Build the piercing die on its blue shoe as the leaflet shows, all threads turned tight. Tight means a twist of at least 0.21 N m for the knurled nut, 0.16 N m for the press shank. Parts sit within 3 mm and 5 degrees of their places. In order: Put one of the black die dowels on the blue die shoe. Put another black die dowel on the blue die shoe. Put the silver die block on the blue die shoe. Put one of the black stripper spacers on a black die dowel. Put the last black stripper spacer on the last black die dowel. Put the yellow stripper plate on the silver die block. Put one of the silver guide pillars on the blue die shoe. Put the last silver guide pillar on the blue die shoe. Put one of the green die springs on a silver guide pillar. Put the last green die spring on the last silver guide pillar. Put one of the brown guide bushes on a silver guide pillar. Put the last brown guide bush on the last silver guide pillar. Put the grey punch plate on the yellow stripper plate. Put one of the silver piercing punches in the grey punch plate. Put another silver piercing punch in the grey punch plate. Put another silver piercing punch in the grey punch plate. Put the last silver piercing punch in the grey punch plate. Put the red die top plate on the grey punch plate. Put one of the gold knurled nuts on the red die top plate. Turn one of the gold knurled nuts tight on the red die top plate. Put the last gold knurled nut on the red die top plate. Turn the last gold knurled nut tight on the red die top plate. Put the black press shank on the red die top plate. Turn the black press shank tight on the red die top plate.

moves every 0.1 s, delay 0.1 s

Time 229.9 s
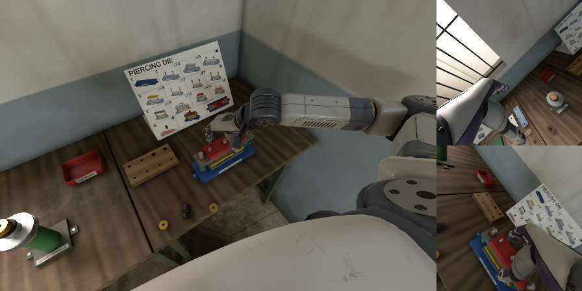C553 R502623341502600502413500550070t515504624i524589626m506590626r490540566l478539560e605572318 L350533247500600500541500409096t515512623i521394624m504394625r487393622l472396602e367552179 E476553

R496510479499479501500
R496510480500479500500
R496510480500479500500
R495510479499479500500
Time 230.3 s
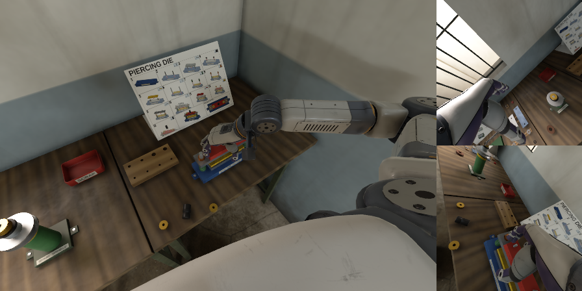C553 R500627333501600502403500524070t515504624i524589626m506590626r490540566l478539560e605573318 L350533247500600500541500409096t515512623i521394624m504394625r487393622l472396602e367552179 E476553

R495510479499479500500e494500505
R496510479499479500500
R496510480499479500500
R496511479499478500500
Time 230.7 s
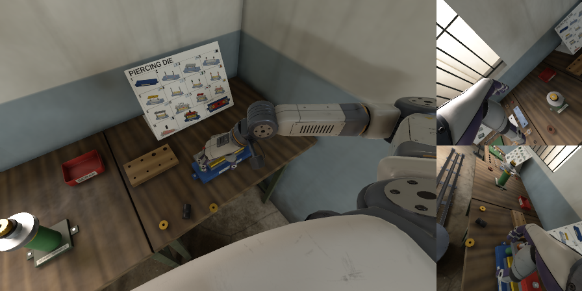C553 R499631325501600502400501496070t515504624i524589626m506590626r490540566l478539560e604573319 L350533247500600500541500409096t515512623i521394624m504394625r487393622l472396602e367552179 E476553

R496510479500478500500
R496510479499479500500
R496510479499479500500
R496510479499479500500
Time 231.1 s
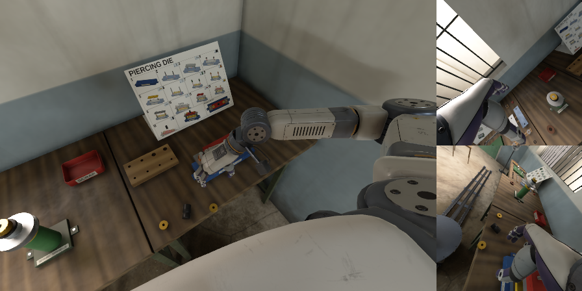C553 R497635316500600501405501468070t515504624i524589626m506590626r490540566l478539560e600576321 L350534247500600500541500409096t515512623i521394624m504394625r487393622l472396602e367552179 E476553

R496510479500479500500
R496513479500479500500
R496525481499481500500
R497537484499484500500
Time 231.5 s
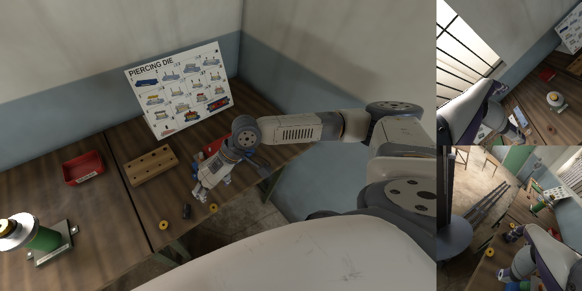C553 R496639308500600501418500442070t515504624i524589626m506590626r490540566l478539560e594580324 L350534247500600500541500409096t515512623i521394624m504394625r487393622l472396602e367552179 E476553

R498542489499490500500
R499536495500495500500
R500523499
hold
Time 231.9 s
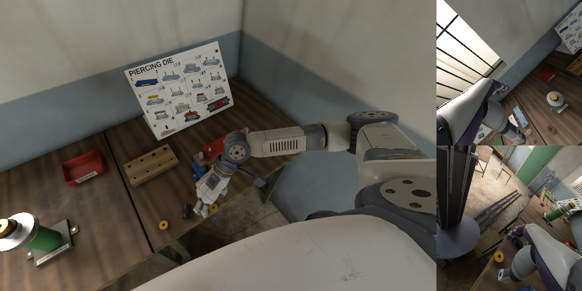C553 R495653304500600499428500430070t515504624i524589626m506590626r490540566l478539560e589587323 L350534247500600500541500409096t515512623i521394624m504394625r487393622l472396602e367552179 E476553

R500501500
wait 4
R500500501
hold
hold
